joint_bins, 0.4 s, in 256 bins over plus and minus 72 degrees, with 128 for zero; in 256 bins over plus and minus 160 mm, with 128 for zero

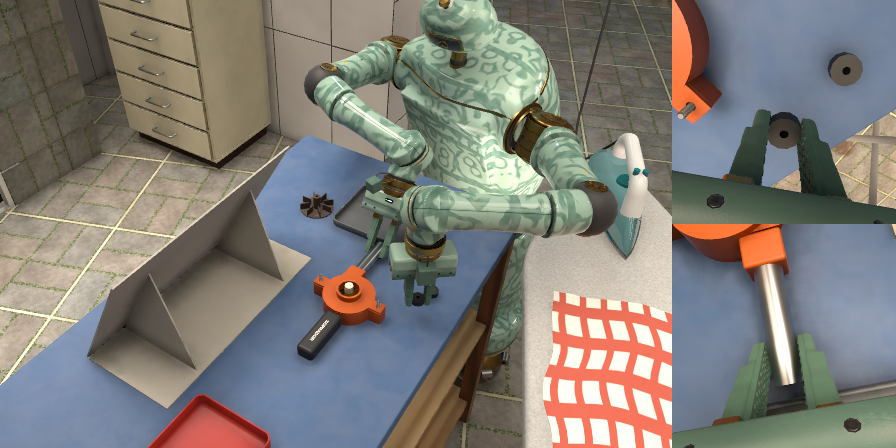R joints 124 -11 -95 85 -139 91 -125, 564 176 840, 53 19 -82, 33 -94 0, 24. L joints 131 54 -99 88 -120 119 51, 609 343 869, 1 1 -100, -84 54 0, 23. Torso joints 103. Base. Camera 1200 868 1722, -46 -60 -66, -79 61 0

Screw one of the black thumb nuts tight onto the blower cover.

128 128 128 128 128 128 128 0 127 119 136 115 120 141 197 0 128 128 128 128
